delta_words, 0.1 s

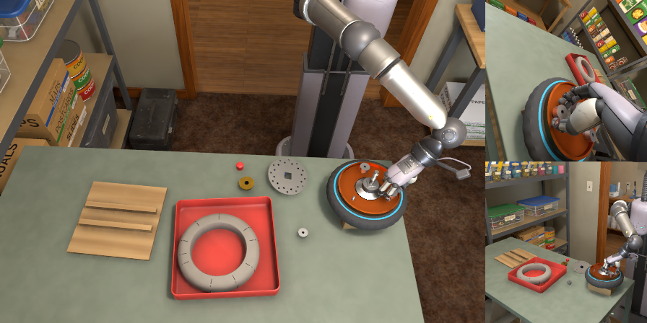R 377 863 517, -1 100 -1, -91 -1 -41, 26, tips 11 18 104, 21 57 105, 5 58 105, -8 36 47. Base. Camera 984, 0 81 58, 100 0 0

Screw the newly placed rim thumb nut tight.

R away 2 ccw 27 open 1t501500500i499502500m500502500r500499503 B500500500
